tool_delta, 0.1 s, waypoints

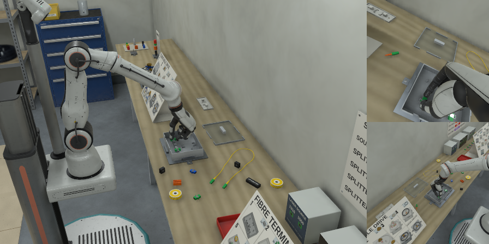R -70 910 1496, -43 90 9, 90 41 18, 0, tips 21 50 177, 23 80 177, 9 63 94, -14 59 84, -31 58 76. Base. Camera 952, -2 48 88, 100 4 0

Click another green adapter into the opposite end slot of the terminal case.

R500499505499500500499t500499500i500501500m500500500r500500500l501500500 B500500500
